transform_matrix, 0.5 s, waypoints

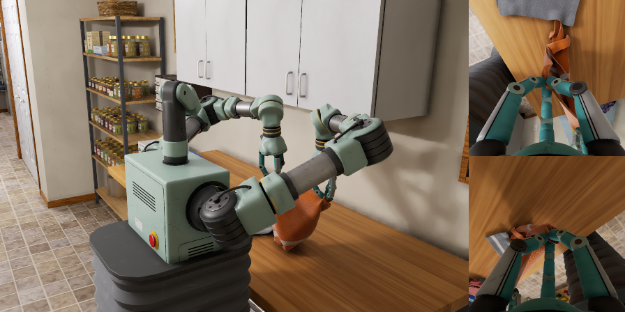R 493 -78 279, 11 1 -99, -97 -20 -11, 3, tips 0 -5 148, 12 4 148, -5 9 147. L 446 123 283, 10 1 -100, 97 21 10, 0, tips 0 8 147, 6 -6 147, -6 -4 147. Base. Camera -441 -989 765, 53 80 -28, 84 -55 1
right matrix: 0.203 -0.973 0.106 0.493 -0.979 -0.203 0.014 -0.078 0.008 -0.107 -0.994 0.279; gripper: 0.003; thumb: 0.000 -0.005 0.148; index: 0.012 0.004 0.148; middle: -0.005 0.009 0.147
left matrix: -0.207 0.974 0.097 0.446 0.978 0.207 0.010 0.123 -0.010 0.097 -0.995 0.283; gripper: 0.000; thumb: 0.000 0.008 0.147; index: 0.006 -0.006 0.147; middle: -0.006 -0.004 0.147
base: 0.000 0.000 0.000

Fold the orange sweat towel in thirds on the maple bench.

right matrix: 0.003 -0.990 0.143 0.455 -1.000 -0.003 0.002 -0.060 -0.002 -0.143 -0.990 0.291; gripper: 0.025; thumb: 0.000 0.019 0.131; index: -0.018 -0.010 0.125; middle: 0.018 -0.011 0.125
left matrix: -0.011 0.990 0.138 0.455 1.000 0.011 0.002 0.150 0.001 0.138 -0.990 0.299; gripper: 0.025; thumb: 0.000 -0.014 0.133; index: -0.020 0.011 0.125; middle: 0.021 0.012 0.125
